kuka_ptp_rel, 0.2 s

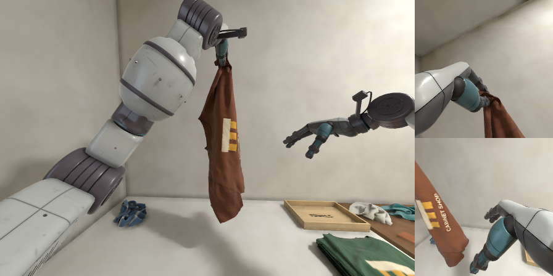R joints 152 66 -98 90 120 -48 32, 813 -315 484, 10 70 -71, 99 2 16, 119, tips 21 -14 152, 30 130 153, 6 130 155. L joints 130 12 -37 88 13 -69 37, 850 -25 833, 91 -17 -37, -36 7 -93, 0, tips 22 -47 153, 31 -68 156, 5 -62 153. Torso joints 354. Base. Head 3 5. Camera 251 5 569, 99 5 -9, 5 -100 0

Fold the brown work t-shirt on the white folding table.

R: PTP_REL {A1 -0.54, A2 -1.35, A3 1.75, A4 -3.31, A5 5.13, A6 -0.74, A7 0.48}
L: PTP_REL {A1 0.52, A2 0.63, A3 -2.30, A4 0.63, A5 0.01, A6 -0.14, A7 2.41}
